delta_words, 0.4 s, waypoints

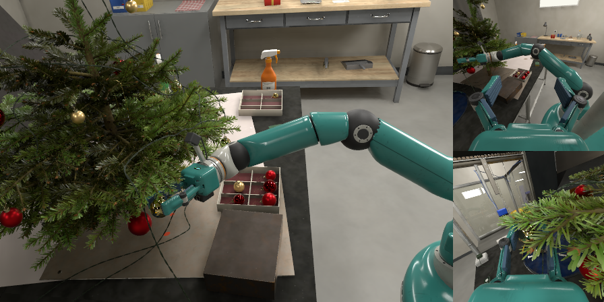R -169 495 523, -66 -9 -75, -74 24 62, 38. L 313 391 329, -28 7 96, 96 5 28, 96. Camera 1690, -4 58 81, 100 8 0

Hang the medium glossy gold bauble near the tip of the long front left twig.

R right 0 open 15 L right 0
